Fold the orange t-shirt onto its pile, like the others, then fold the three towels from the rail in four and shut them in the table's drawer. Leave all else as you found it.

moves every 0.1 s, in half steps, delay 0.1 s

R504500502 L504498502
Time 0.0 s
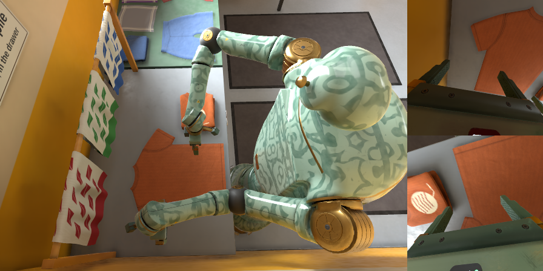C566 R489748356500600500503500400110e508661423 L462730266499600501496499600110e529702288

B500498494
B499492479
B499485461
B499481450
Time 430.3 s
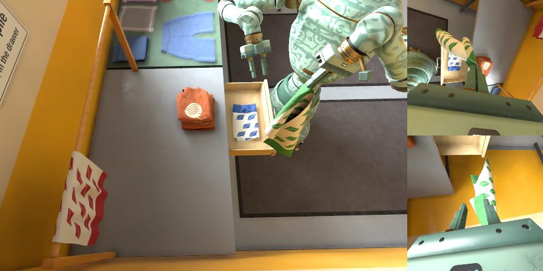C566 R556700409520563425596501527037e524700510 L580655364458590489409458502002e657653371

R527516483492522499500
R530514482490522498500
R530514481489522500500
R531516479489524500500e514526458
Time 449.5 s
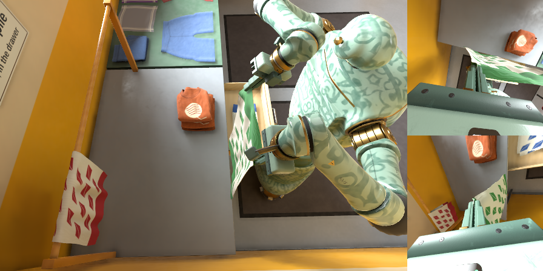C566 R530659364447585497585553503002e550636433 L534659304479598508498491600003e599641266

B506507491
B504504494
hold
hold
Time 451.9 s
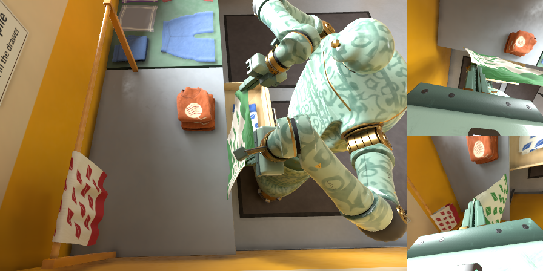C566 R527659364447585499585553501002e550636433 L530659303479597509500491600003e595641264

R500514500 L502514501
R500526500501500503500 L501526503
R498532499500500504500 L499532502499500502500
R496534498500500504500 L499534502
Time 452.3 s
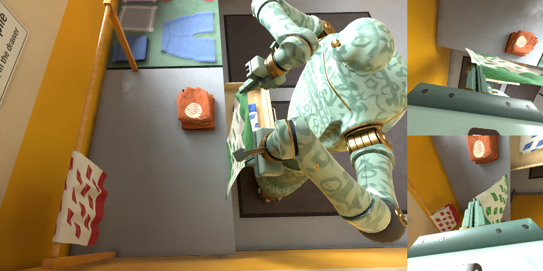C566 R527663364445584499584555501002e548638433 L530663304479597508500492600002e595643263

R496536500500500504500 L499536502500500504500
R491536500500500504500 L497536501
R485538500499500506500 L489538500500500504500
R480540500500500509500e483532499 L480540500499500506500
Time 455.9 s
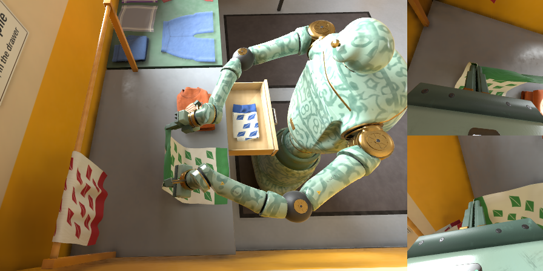C566 R457726362415553499553585501002e538695426 L461727303433574508504493600002e567687277

hold
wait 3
R500500500
R502500501
R512502499 L510500498498500499500
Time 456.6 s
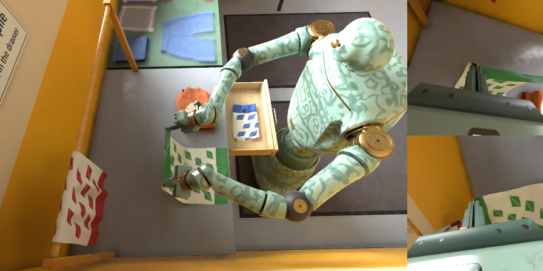C566 R457726362415553499553585501002e538694427 L461726303433574508504493600002e567687277

R523504497501500498500 L519502497499500497500
R530504496e497496507 L526504496500500496500
R532506497499500497500 L530506496498498495500
R532508497500500496500 L530506496498498495500
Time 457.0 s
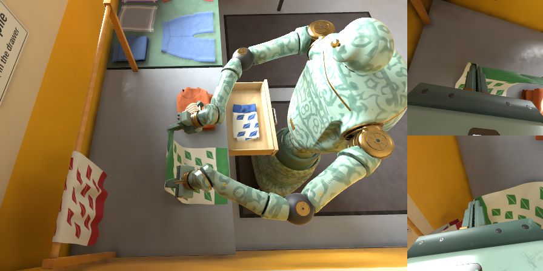C566 R462727361416554498554584501002e538695428 L465727302435576508504493600002e569687274

R534508497500500496500 L533508495499500493500
R539510495500500496500 L535510496499500493500
R539512495502500496500 L535512496499500493500
R538516497502500495500 L537514496499500493500e517492481
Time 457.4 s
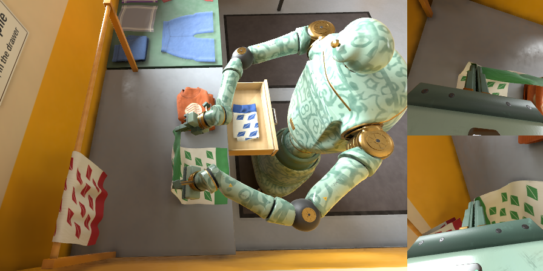C566 R470729360418557498557582501002e538697430 L472728301438579506503494600002e573687269

R539520495501500494500 L537518496499500493500e520490480
R541522496500500496500 L537520495499500493500
R543524497500500496500 L539526495499498493500
R543528497501500494500 L541528496499498493500
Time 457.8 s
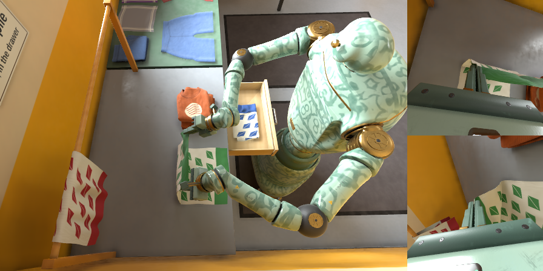C566 R479733359420560498560580501002e539701431 L481733300443582505502495600002e577686265

R541528496501502494500 L539530495499500493500
R541530496501502494500 L538530497500500491500
R541532496501500494500e503510499 L539532495500500491500
R541534496501500494500 L538534497499500493500
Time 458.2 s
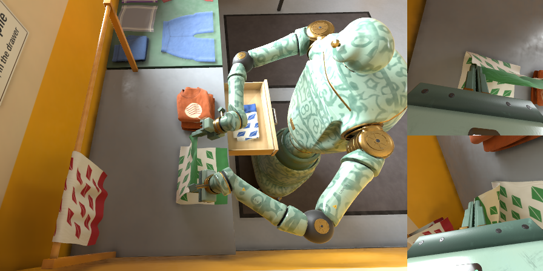C566 R487739358423564499564577501002e540705431 L488738299447585505501495600002e581688262

R543536497501500492500 L539536495499500493500
R543538497500500491500 L539536495500500491500
R538538497499500493500 L539538495500500491500
R538540497501500494500 L536540498500500491500
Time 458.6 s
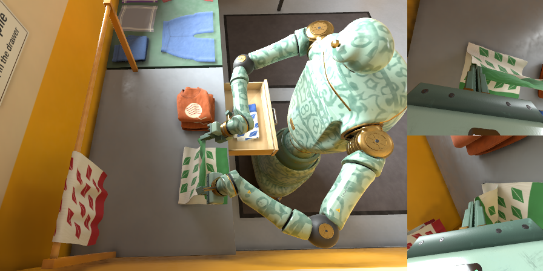C566 R496746358427568499568573501002e542709430 L497745298452588504501496600002e585690259

R539540495501500494500 L534540497499498493500
R537538496501500494500 L535540496499500493500
R537538496501500494500 L535538496499500493500
R537538496501500494500 L534538497500500491500
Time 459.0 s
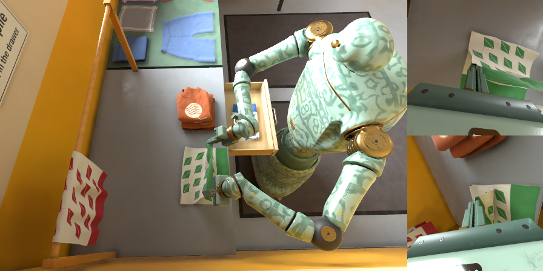C566 R504754357430571499571570502002e544715429 L504754297457590503500496600002e588692257

R536540498501500494500 L534538497500500491500
R533538499501500494500 L531536498500500491500
R531538498501500494500 L529536498500500491500
R529536499500500496500e508510497 L528536497500500491500
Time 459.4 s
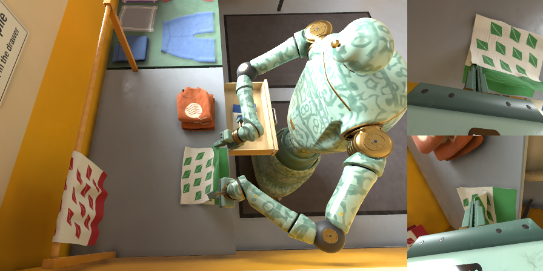C566 R512762356433574499574567502002e547719428 L511761297463593503500496600002e590694257

R527534499500500496500 L527534499499500493500
R524530500500500496500 L524530500499500493500
R523528501501500494500 L522528499499500493500
R522526501 L520524500499500493500
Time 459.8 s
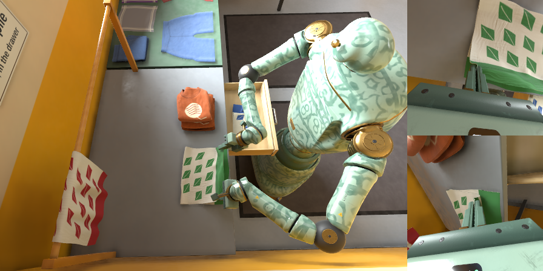C566 R517769356435576499576565502002e549722428 L516768297468595503500497600002e591696257

R520524500500500496500 L520524500501500494500
R517522501 L517522501501500494500
R513518501499500497500 L513518499501500494500
R508512501 L508512501
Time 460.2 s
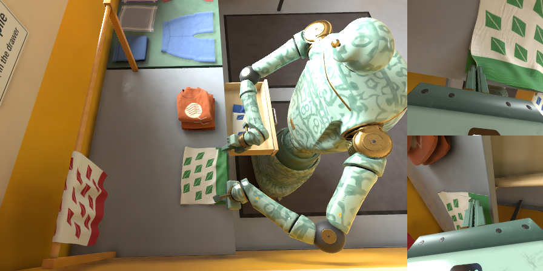C566 R521774356438578499578563502002e551724428 L520773297473596503499497600002e591697257

hold
hold
hold
R505502502 L501502498
R510502502
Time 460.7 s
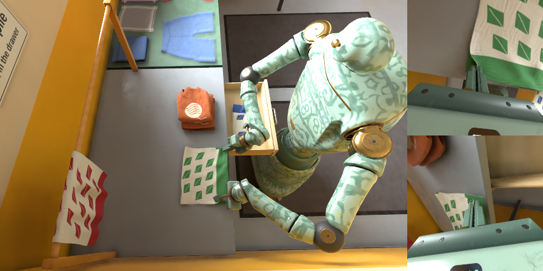C566 R522774356438578499578562502002e551725428 L521774297474597503499496600002e591698257

R514504504 L501504498
R514504504500500500510 L501504498498500499510
R509502504500500500507 L501504498
R506500501 L499502497500500500504
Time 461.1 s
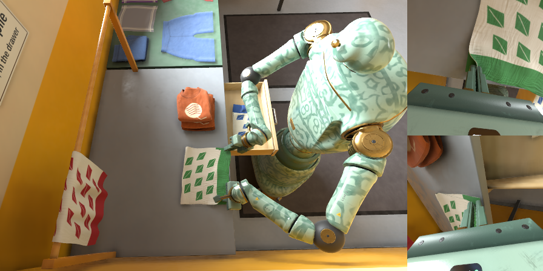C566 R524775357438578498578562502010e551726429 L521774296474597503499497600012e591698257

R509500500500500500504 L501498494e502488495
R513496499500500500507 L502494490
R517488501 L501486492
R519482502501500498503e499494497 L502480496500500500504
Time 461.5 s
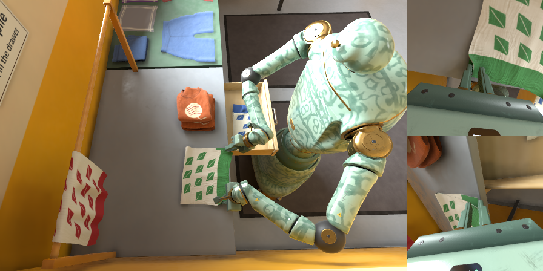C566 R527774357438578498578562502015e552727429 L521773295474597503499497600016e592696256

R513476501503496497500e493488497 L499478502499500502500
R504468502506492496504 L498480505497498501500
R497468501509490495500 L499482508497498501500
R495470502509492495503 L497480512497500501504
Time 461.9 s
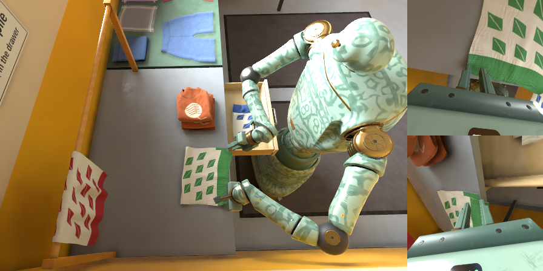C566 R529767357440580499580560507022e550724429 L521768295474596502499498600020e592694255

R495472502507492494500 L499480513497500501500
R493476501506490496500 L499484513497500501500
R488482501511486496500 L500488515497498501500
R487484501512482497503 L500490515499498502503
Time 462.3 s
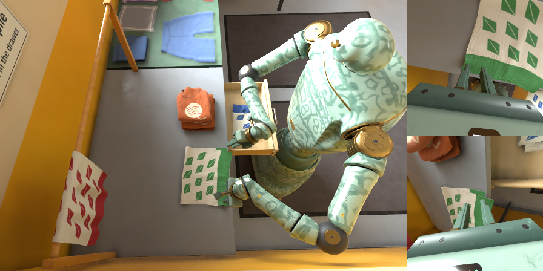C566 R527761357443582499581557516025e548721429 L520764298473596500498500600024e590693256

R483484499512480497500 L500492515499500502500
R480484500514478497500 L501494518499500502500
R475486502514478497500 L500494520499500502500
R473486501512478497503 L500494520499500502503
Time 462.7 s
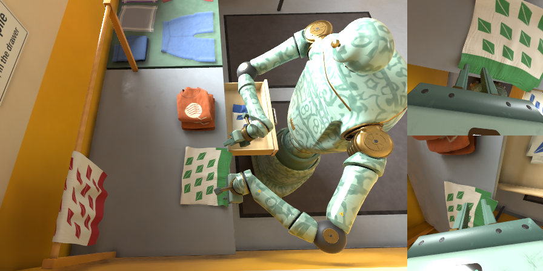C566 R522757357445584499578551537028e545716430 L520762302471596499498501600027e589692257

R470486500512480497500 L501494522501500503500
R470488500514480497500 L503496523501500503500
R470490500514478497500 L503496523
R468492499512478497503 L502496525499500502500
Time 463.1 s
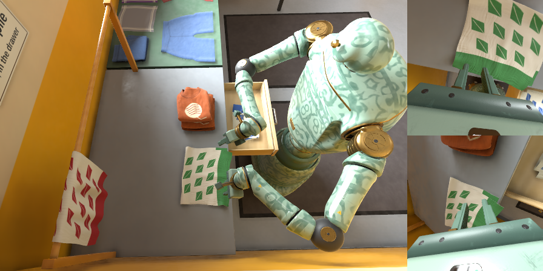C566 R516754357448585499572545554031e543712430 L521760307470595499498500600030e587692258

R467494501512480499500 L503496528
R470496500512480499500 L504496530501500503504
R472496499512478497500 L504496530
R474498500512478497500 L502496529499500502500
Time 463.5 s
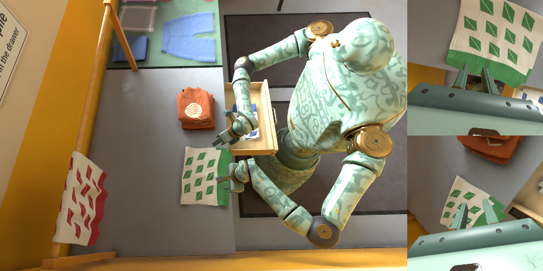C566 R509753357449586499564538566034e542709430 L521759312468595499498500600034e585693260

R474500500512476497500 L503496532498500504500
R476502500512476497503 L504496535
R477500499512476497500 L506498536
R477500499512476499500 L505498537501500503503
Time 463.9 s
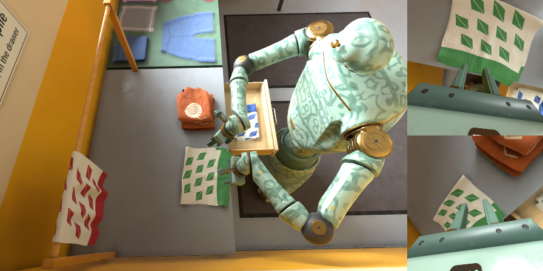C566 R504753357452588499552529580037e541707429 L522758319467594498498501600034e581693263

R476502500512474499500 L505498537
R478502501512474497500 L505498539501500503505
R478500499512476497500 L504498541
R477500499512476497503 L506498542499500502500e475490522
